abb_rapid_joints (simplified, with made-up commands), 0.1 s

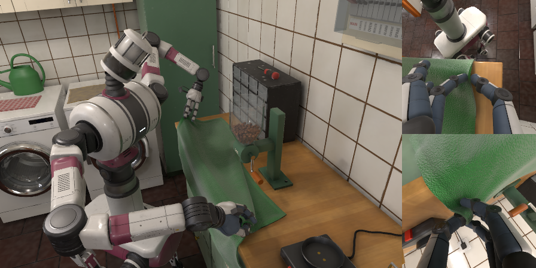R joints 91 48 99 89 -71 -45 -90, 694 -129 940, 34 70 -63, -59 68 44, 0, tips 0 -4 145, 23 -6 143, 0 13 149, -23 -6 143. L joints 60 141 99 128 -45 -80 -75, 128 452 944, -20 -55 -81, -70 66 -28, 3, tips 0 11 144, 23 -78 145, 0 -9 146, -23 -78 145. Torso joints 153. Camera 920 -774 1640, -43 76 -49, 88 47 -6
T_ROB_R: MoveAbsJ [91.2,47.7,98.6,88.8,-71.4,-44.6,-90.4], v10, fine, tool0;
T_ROB_R: g_MoveTo 0.0;
T_ROB_R: Set_thumb [0.0,-4.2,145.2];
T_ROB_R: Set_index [23.0,-6.0,143.0];
T_ROB_R: Set_middle [0.0,13.2,148.8];
T_ROB_R: Set_ring [-23.0,-5.5,143.2];
T_ROB_L: MoveAbsJ [59.7,141.0,99.0,127.8,-44.9,-79.9,-75.1], v10, fine, tool0;
T_ROB_L: g_MoveTo 2.9;
T_ROB_L: Set_thumb [0.0,11.2,143.9];
T_ROB_L: Set_index [23.0,-78.4,145.0];
T_ROB_L: Set_middle [0.0,-9.4,146.1];
T_ROB_L: Set_ring [-23.0,-78.3,144.8];
Set_torso [153.0];

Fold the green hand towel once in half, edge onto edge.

T_ROB_R: MoveAbsJ [91.3,49.4,98.4,90.9,-71.4,-44.4,-89.8], v100, fine, tool0;
T_ROB_R: Set_thumb [0.0,10.0,137.5];
T_ROB_R: Set_index [23.0,-6.4,142.7];
T_ROB_R: Set_middle [0.0,-2.0,143.2];
T_ROB_R: Set_ring [-23.0,-5.4,143.6];
T_ROB_L: MoveAbsJ [60.1,141.3,97.6,127.6,-44.0,-81.2,-76.6], v60, fine, tool0;
T_ROB_L: g_MoveTo 0.0;
T_ROB_L: Set_thumb [0.0,7.7,142.1];
T_ROB_L: Set_index [23.0,-77.5,144.9];
T_ROB_L: Set_middle [0.0,-1.5,142.8];
T_ROB_L: Set_ring [-23.0,-79.2,144.9];
